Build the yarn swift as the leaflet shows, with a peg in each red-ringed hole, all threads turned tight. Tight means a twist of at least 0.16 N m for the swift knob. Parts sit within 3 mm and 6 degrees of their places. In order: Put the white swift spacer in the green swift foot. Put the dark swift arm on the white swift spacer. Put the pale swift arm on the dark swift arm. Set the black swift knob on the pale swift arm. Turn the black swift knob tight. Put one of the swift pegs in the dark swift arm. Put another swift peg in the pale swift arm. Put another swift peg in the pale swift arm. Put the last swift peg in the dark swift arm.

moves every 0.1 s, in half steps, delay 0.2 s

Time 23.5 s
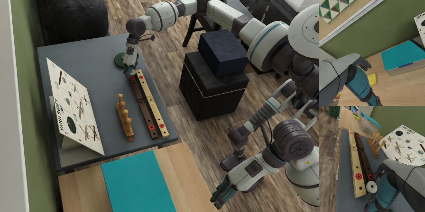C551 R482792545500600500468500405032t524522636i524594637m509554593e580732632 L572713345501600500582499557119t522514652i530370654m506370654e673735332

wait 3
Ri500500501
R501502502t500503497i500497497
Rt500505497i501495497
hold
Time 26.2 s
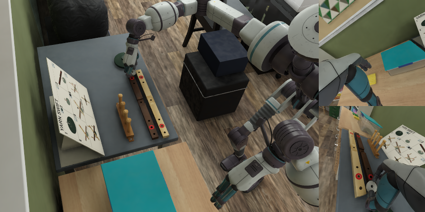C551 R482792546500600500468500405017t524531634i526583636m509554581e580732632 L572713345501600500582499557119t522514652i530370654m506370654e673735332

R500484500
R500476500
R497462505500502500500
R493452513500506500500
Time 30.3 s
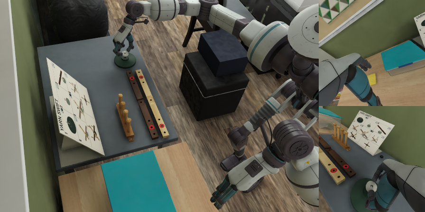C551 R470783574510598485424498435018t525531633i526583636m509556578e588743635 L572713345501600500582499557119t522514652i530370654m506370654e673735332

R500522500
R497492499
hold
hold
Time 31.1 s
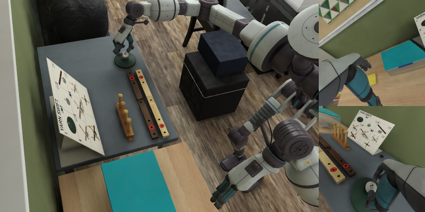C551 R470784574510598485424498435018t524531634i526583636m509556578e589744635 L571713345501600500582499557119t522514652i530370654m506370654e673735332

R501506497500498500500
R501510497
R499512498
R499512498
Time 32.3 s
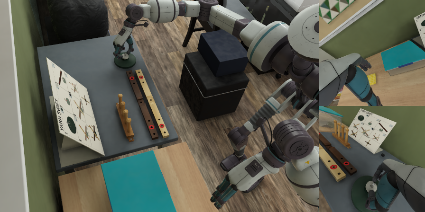C551 R470788574510598485425498434018t524531634i526583636m509556578e589745635 L572713345501600500582499557119t522514652i530370654m506370654e673735332

hold
hold
R500500500
hold
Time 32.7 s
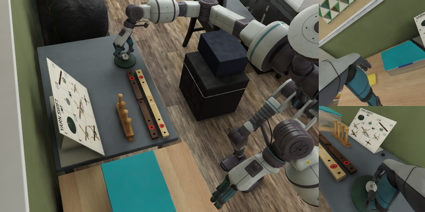C551 R470789574510598485425498434018t524531634i526583636m509556578e589745635 L572713345501600500582499557119t522514652i530370654m506370654e673735332

hold
hold
R500500500
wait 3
Rt500502499i501496498
Rt500501500i500499500
Rt500499500i500501500
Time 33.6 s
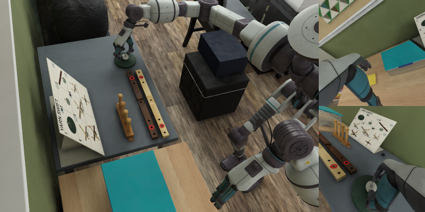C551 R470789574510598485425498434018t524531634i526583636m509556578e589745635 L571713345501600500582499557119t522514652i530370654m506370654e673735332

hold
Rt500498500i500502500
Rt500497500i499505500m500499505
Rt500494500i499507499m500498509
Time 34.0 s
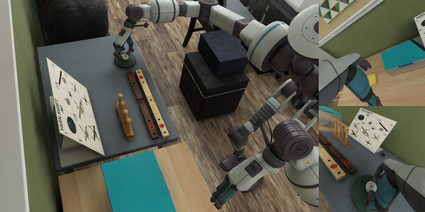C551 R470789574510598486425498434019t524531634i526584636m509556578e589745635 L571713345501600500582499557119t522514652i530370654m506370654e673735332

Rt498492505i498509502m500498509
Rt499494504m500500508
Rt500497502m500501505
R500498500t501500499m500501504
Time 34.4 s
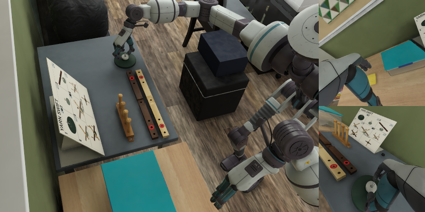C551 R470789574510598486425498434028t524524635i525591636m509554587e589745635 L571713345501600500582499557119t522514652i530370654m506370654e673735332

R500492500
R499480498
R499464498
R500452500
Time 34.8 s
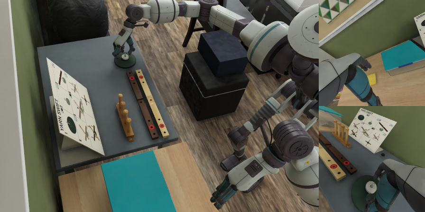C551 R470788574510598485425498434032t524522637i524594638m509554592e589745635 L571713345501600500582499557119t522514652i530370654m506370654e673735332

R500452500
R502462499
R499478498
R500494500
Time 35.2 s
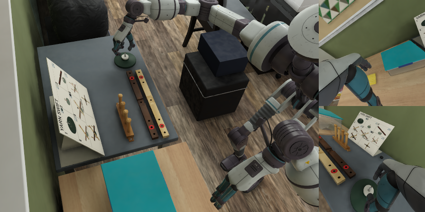C551 R470780574510598486425498434032t524522637i524594638m509554593e588744635 L571713345501600501582499557119t522514652i530370654m506370654e673735332

hold
hold
hold
Rt500497505i500505507m500500507
Rt501487513i503517514m499505527
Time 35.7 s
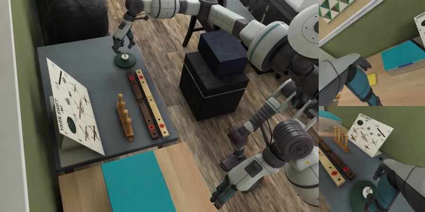C551 R471777574510598486425498434032t524522637i524594638m509554593e588743635 L571713345501600500582499557119t522514652i530370654m506370654e673735332

Rt502475515i507527514m498532551
Rt500470509i506526507m498562551
Rt498480503i507512502m501566530
Rt497491500i504504500m503542508
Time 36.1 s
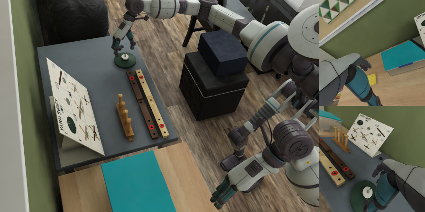C551 R471777574510598486425498434074t525502652i528620654m506572637e588743635 L571713345501600500582499557119t522514652i530370654m506370654e673735332

Rt497497499i503502499m502519499
hold
R501500497t499503501i500497501m501498500
R504500486500502500500t500507501i500496499m501492500
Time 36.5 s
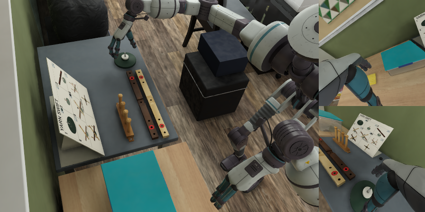C551 R471777574510598486425498434119t522487652i533627655m508629654e588743635 L571713345501600500582499557119t522514652i530370654m506370654e673735332

R508500472503504501500t500510501i500494499m500489500
R514500456504508501500t500511500i500492499m500489500
R521500439505510503500t500510500i500491500m500489500
R526500421505512503500t500510500i500490500m500489500e503492503
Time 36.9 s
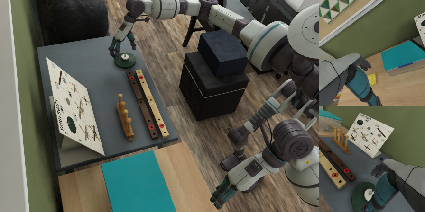C551 R472777570510599486424499435103t521496653i533619655m509620654e588743635 L571713345501600500582499557119t522514652i530370654m506370654e673735332

R531500409506514505500t500510500i500490500m500490500e499486503
R533498402506516505500t500511500i501490500m500490500e491482499
R534500401506516505500t500511500i501490500m500489500e484478495
R533496402506514505500t500510500i500489500m500489500e477466493
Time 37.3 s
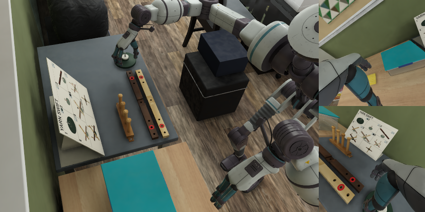C551 R477777554507599490418500443077t521509653i533606655m509606654e588742635 L571713345501600500582499557119t522514652i530370654m506370654e673735332

R533500404505514503500t500509500i500489500m500489500
R533500402505516503500t500509500i500495500m500495500
R533500402505516503500t500502500i500495500m500496500
R533498402506514505500t500502500
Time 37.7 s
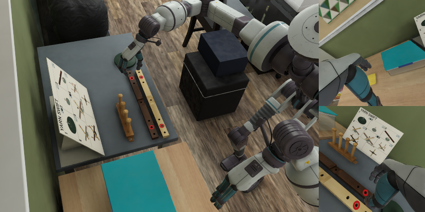C551 R483777534504600494412500453051t521521653i534593655m509592654e583735634 L571713345501600500582499557119t522514652i530370654m506370654e673735332

R532502406506514505500t500499500i500499500m500499500
R527510418505514503500t500505499i500498499m500498499
R522520435504510501500t500501500i500499500m500499500
R514528456503506501500t500501500
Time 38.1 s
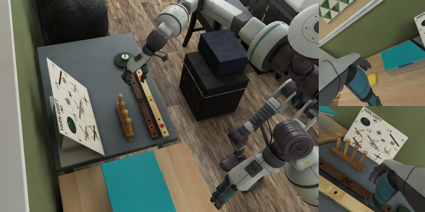C551 R490777514501600498407500463046t521524653i534590655m509590654e572721627 L571713345501600500582499557119t522514652i530370654m506370654e673735332

R509530476t500504500i500498500m500498500
R504524492500502500500t500501500i500499500m500500501
R502514499i500501500m500501500
R500508500
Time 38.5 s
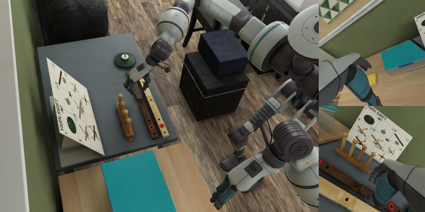C551 R492783506500600500406500467040t521528653i534588654m509588654e565710620 L571713345501600500582499557119t522514652i530370654m506370654e673735332

Ri500501500
R500502500
hold
hold
hold
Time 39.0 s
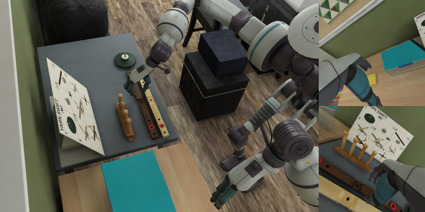C551 R492784506500600500406500467042t521527653i534589655m509589654e564710619 L571713345501600500582499557119t522514652i530370654m506370654e673735332

R500502500
R497506499
R497508497
R495510497
R497510499
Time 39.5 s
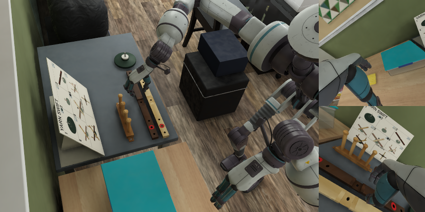C551 R492785506500600500406500467042t521527653i534589655m509589654e564710619 L571713345501600500582499557119t522514652i530370654m506370654e673735332

R498510501
R500510500e501506502
R500510500e497508499
R500510500
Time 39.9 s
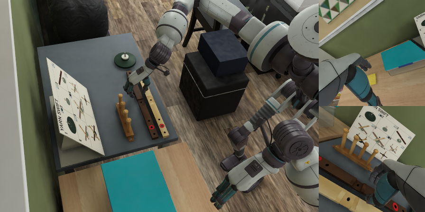C551 R492787506500600500406500467042t521527653i534589655m509590654e563709618 L571713345501600500582499557119t522514652i530370654m506370654e673735332

R497510499
R497510499
R493506498
R491504497
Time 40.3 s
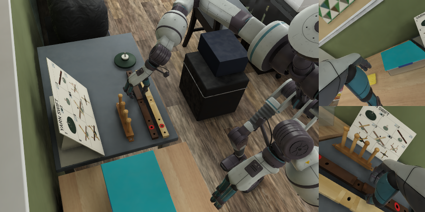C551 R492789506500600500406500467042t521527653i534589655m509590654e563710618 L571713345501600500582499557119t522514652i530370654m506370654e673734332

R488502495
R491504497
R496506499
R501508502t500502500
